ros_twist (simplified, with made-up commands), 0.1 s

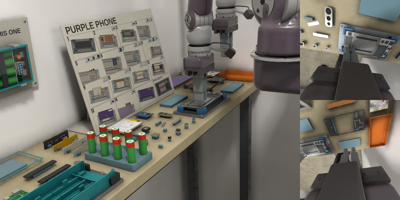R 370 -257 127, -1 0 -100, 0 -100 0, 12. L 343 6 52, 1 1 -100, 0 -100 -1, 6. Base. Camera -137 954 394, 54 -78 -31, -83 -55 -7

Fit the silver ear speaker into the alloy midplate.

right_twist: {linear: {x: 0.000, y: 0.000, z: 0.000}, angular: {x: 0.00, y: 0.00, z: 0.00}}
right_gripper: {position: 0.012}
left_twist: {linear: {x: 0.021, y: -0.217, z: -0.005}, angular: {x: 0.00, y: 0.00, z: 0.00}}
left_gripper: {position: 0.000}
cmd_vel: {linear: {x: 0.000, y: 0.000}, angular: {z: 0.00}}
